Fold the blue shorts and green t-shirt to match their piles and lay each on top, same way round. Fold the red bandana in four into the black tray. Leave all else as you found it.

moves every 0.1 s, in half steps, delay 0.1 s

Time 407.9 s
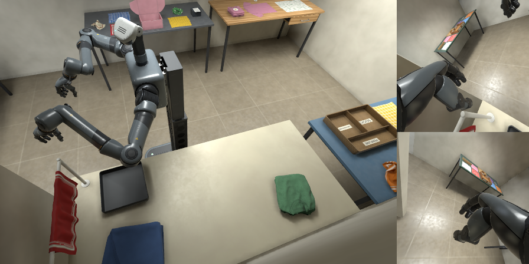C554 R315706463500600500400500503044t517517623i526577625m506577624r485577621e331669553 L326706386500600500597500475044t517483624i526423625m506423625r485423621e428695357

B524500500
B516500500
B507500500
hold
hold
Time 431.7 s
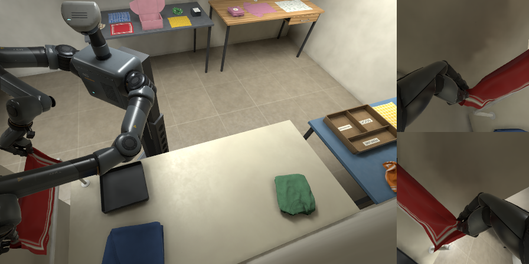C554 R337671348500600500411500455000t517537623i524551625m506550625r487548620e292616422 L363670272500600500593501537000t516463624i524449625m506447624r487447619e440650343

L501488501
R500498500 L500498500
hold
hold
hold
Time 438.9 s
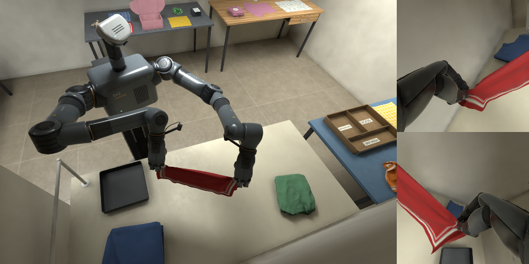C554 R469695345500600500495500400000t516537623i524551625m506550625r487548620e383640342 L548694331500600500514500599000t516464624i524449625m506447625r487447619e524674433

R499536501e500540500 L500538500e500538500
R497540500e500540500 L500538500e500540500
R497540500e500540500 L500538500e500540500
R500536500e500538500 L500536500e500538500
R500528500e499534501 L500528500e499534499
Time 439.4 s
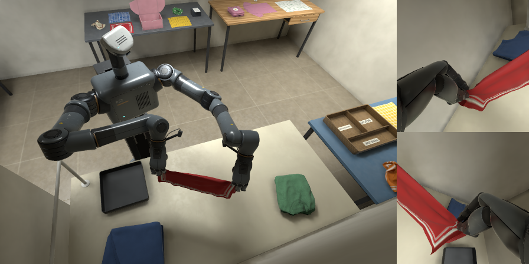C554 R469706345500600500495500400000t516537623i524551625m506550625r487548620e383651342 L548705330500600500514500599000t516464624i524449625m506447625r487447619e524685433

R500516500e499522501 L501514501e500522497
L499504501
L499500501
hold
hold
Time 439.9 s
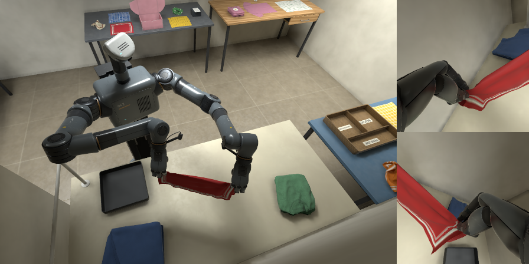C554 R469708345500600500495500400000t516537623i524551625m506550625r487548620e382654342 L548708331500600500514500599000t516464624i524449625m506447625r487447619e524688433

hold
hold
hold
hold
hold
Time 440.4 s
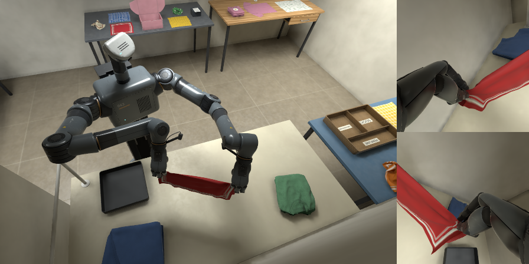C554 R469709345500600500495500400000t516537623i524551625m506550625r487548620e382654342 L548708331500600500514500599000t516464624i524449625m506447625r487447619e524688433

hold
hold
hold
hold
R494510497 L493512490
R489524494500498500500 L487524479500502500500
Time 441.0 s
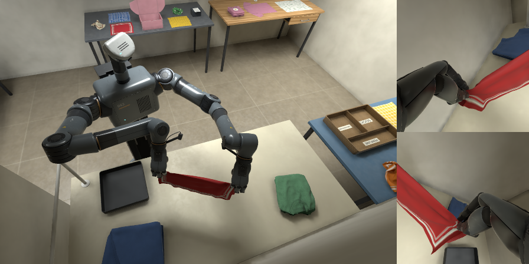C554 R469709345500600500495500400000t517537623i524551625m506550625r487548620e382654342 L548708330500600500514500599000t516464624i524449625m506447625r487447619e523688432

R483536489500496500500 L481536470
R480544486 L479544465500502500500
R482548487500496500500 L480550466500504500500
R484546490 L483548472
R487546493500496500500 L486546477499502499500
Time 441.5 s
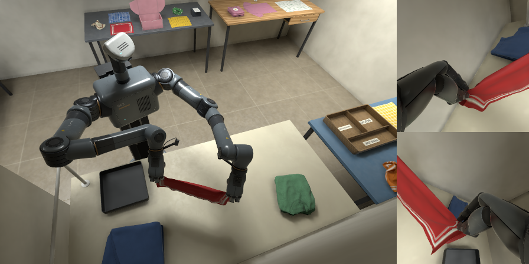C554 R464720342500600500499500400000t517537623i524551625m506550625r487548620e378660340 L543720322500600501516499599000t516464624i524449625m506447625r487447619e518691426

R489544494500496500500 L487544482499502499500
R490544496500496500500e490514496 L489544483500502500500
R491544494e493514496 L490546485500504500500
R493544496500496500500e496516496 L493544487
R494544497 L493544490500502500500
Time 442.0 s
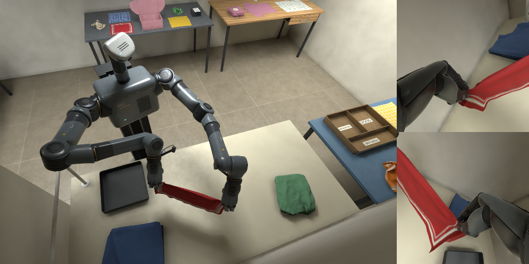C554 R462732340500600500501500400000t517537623i524551625m506550625r487548620e376664339 L539732317500600500519500598000t516464624i524449625m506447625r487447619e513694421

R497542500500496500500 L496542493500504500500
R497542500500496500500 L496542496
R497542500501496499500 L496542496499502499500
R497542500500496500500 L497540497500502500500
R497540500500496500500 L499540499500504500500
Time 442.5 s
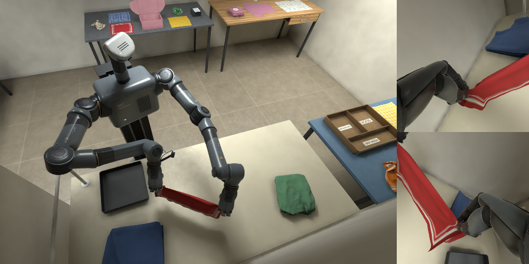C554 R461744339500600500505500400000t517537623i524551625m506550625r487548620e376670338 L538745315500600500521500598000t516464624i524449625m506447625r487447619e509697419

R499542501500496500500e508516500 L500540500
R500542506 L501540504497502500500
R503540511497498500500 L504540510496502501500t503477491
R507538521494498500500 L509540520494500503500
R509538531493500501500 L510538530493500504500
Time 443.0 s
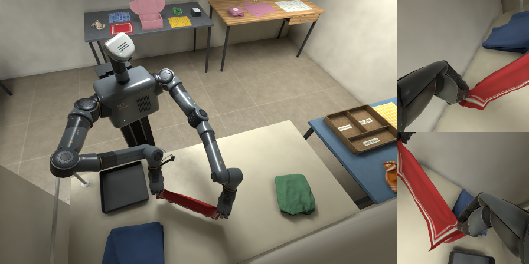C554 R461755341500600499508499400000t517537623i524551625m506550625r487548620e380676338 L538756316500600498524502597000t516464624i524449625m506447625r487447619e509703421

R512536537494500503500 L512538537492500503500e533540555
R512536540494500503500 L512536540493500501500
R510536538492500503500m500492496 L512536540492500503500
R509536534492500503500 L510536535492500503500
R510534532492500503500e545526514 L512534534492500503500
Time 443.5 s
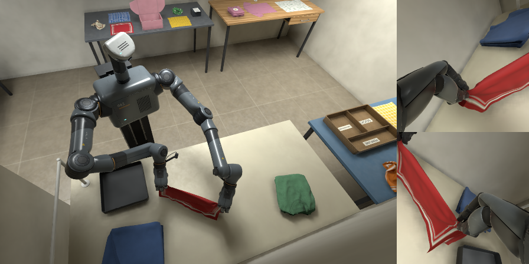C554 R465766350497600492508492401000t517537623i524551625m506550625r487548620e391684340 L542766326497600491523509597000t516464624i524449625m506447625r487447619e516714435

R510534535492500503500i499487494e544526515 L510534535490500504500
R510534535493500501500e544526518 L510534535490500504500
R510534535493500501500e538528518 L513534538492500503500
R512532537492498503500 L512532537492500503500
R512532537492498503500 L510532535490500504500
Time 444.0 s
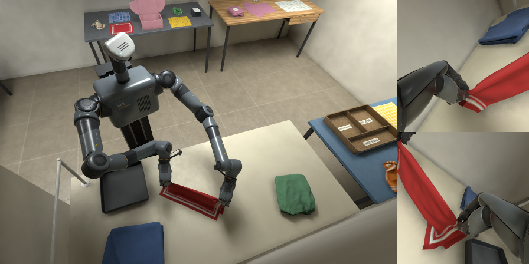C554 R467775360495599485508485401000t517537623i524551625m506550625r487548620e403692345 L544776335495598483523518596000t516464624i524449625m506447625r487447619e518722447

R510532535492500503500 L513532535490500504500
R510532535492500503500 L512534537492500503500
R512532537493500501500 L512534537492500503500
R510532538493500501500 L512532537492500503500
R510532535490500501500e537526537 L510532535490500504500
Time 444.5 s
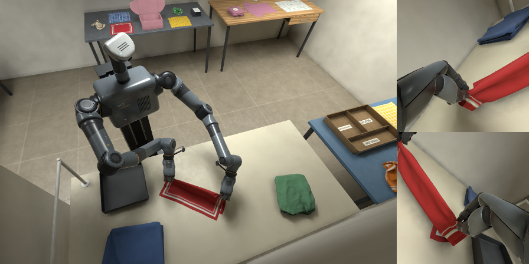C554 R471784369492597477508478403000t517537623i524551625m506550625r487548620e413702353 L548785345492596474522527594000t516464624i524449625m506447625r487447619e517727456

R510534535490500501500 L512534534490500504500
R512534537492500503500 L513534535490500504500
R510532535490498504500 L512534537490500504500
R510534535492498503500 L512534537489500503500
R510532535490500501500 L512532537489500503500
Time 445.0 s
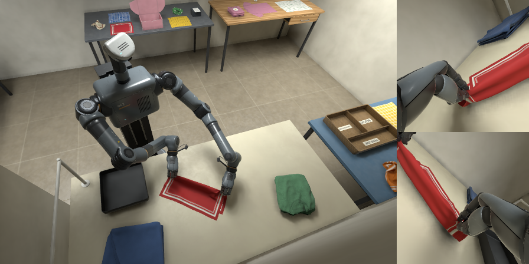C554 R474794379490594468510469405000t517537623i524551625m506550625r487548620e422711365 L551794355489593464521537590000t516464624i524449625m506447625r487447619e514732461

R510532538490500501500e516542552 L510532535490500504500
R513532538492500503500e505550552 L510532535490500504500
R513530538e499548550 L512530537
R510526538497498500500e496542544 L512528537
R507520530e495534534 L510522530
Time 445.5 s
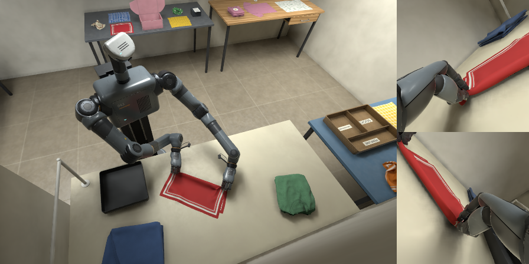C554 R477802389487592462510463408000t517537623i524551625m506550625r487548620e423723379 L554803365487589457520545587000t516464624i524449625m506447625r487447619e512735463

R506514520e494524523 L506514520499500501500
R501508510 L504506510
hold
hold
hold
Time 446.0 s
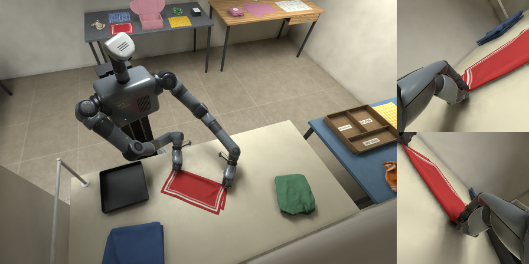C554 R478805393488591461510462408000t517537623i524551625m506550625r487548620e423726382 L555806369486589456520546587000t516464624i524449625m506447625r487447619e512735464

R500500500
Ri499487495 Lt503478491
R501500499t502515495i499492497m500497498r500503501 L500500497501502499500t503484494i499509496m500504498r500498501
R501502499500502500500t501508498i500499499m500501499r500506501e492510503 Lt502491498i500502499m500501499
R501502501503502500500t500497500i501510500m500511500r499512501e487514501 L500500500504500499500t501503500i501489501m500492500r499492501
R500500503504500499500t500491500i501514499m500516499r499515501e487510496 L500500503506500497500t501509500i501485500m500488500r499490501
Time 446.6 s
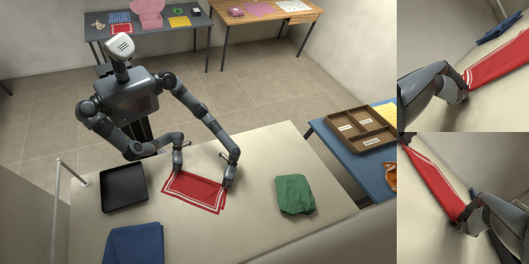C554 R478805393487592462510463408000t517537623i524554625m506553625r487554620e421728383 L555806368487590458521544587000t516463624i524447625m506445625r487444620e512735464

R500498503507500496500t500489500i501515499m500516499e486508492 L501498504508500497500t501511500i502482500m500487500r499490501
R501498504510500496500t500498500i500503500m500503500r500501500e484508487 L501498504511500497500t500501500i500498499m500499500r500501500
R501498507513500496500t500498500i500502500m500501500r500502500 L500500506513500496500t500504500i500500499m500499500r500498500
R501498504516500496500t500497500i500502500m500502500r500505500e480510483 L500500506517500494500t500505500i500501499m500499500r500497500
R501496507518500496500t500490500i501509500m500509500r499511500e473514485 L501496507520500494500t500513500i501492500m500491500r499490500
